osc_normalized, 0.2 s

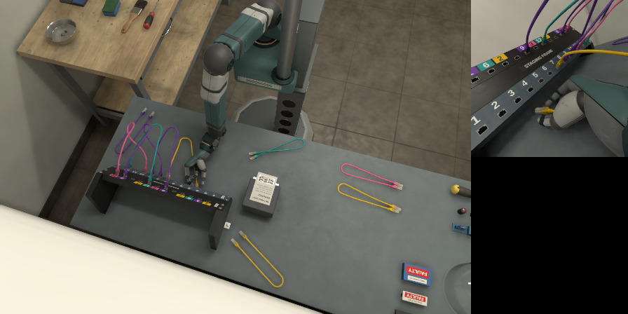R 161 624 850, -42 84 -35, 90 44 -1, 12, tips 15 27 125, 15 66 126, 7 43 74. Base. Camera -167 933 2090, 16 -34 -93, -95 -30 -5

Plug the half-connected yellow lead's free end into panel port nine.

[0.000, 0.000, 0.000, 0.000, 0.000, 0.000, 0.91, -0.002, 0.039, 0.000, 0.002, -0.040, 0.000, -0.006, 0.003, -0.001, 0.000, 0.000, 0.000]
